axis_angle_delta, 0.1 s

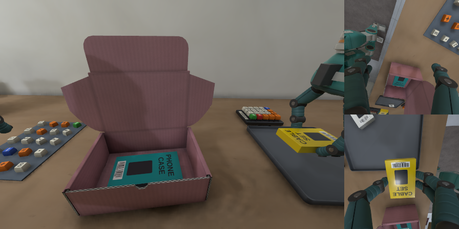R 403 -272 119, 0 -1 -100, -100 1 0, 53, tips 0 -35 145, 12 35 147, -12 35 147. L 328 286 145, 8 -23 -97, 94 34 -1, 126, tips 0 75 145, 12 -74 147, -12 -74 147. Base. Head 0 28. Camera 199 0 275, 88 0 -47, 0 -100 0

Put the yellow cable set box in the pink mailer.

right position: 0.1 5.3 1.1; rotation: 0.23 -0.04 0.97 1.2; gripper: 3.9; thumb: 0.0 0.9 -0.2; index: 0.0 -0.8 -0.1; middle: 0.0 -0.8 -0.1
left position: 0.0 0.0 -0.1; rotation: -0.33 0.95 -0.01 0.1; thumb: 0.0 0.0 0.0; index: 0.0 0.0 0.0; middle: 0.0 0.0 0.0
base: 0.0 0.0 0.0
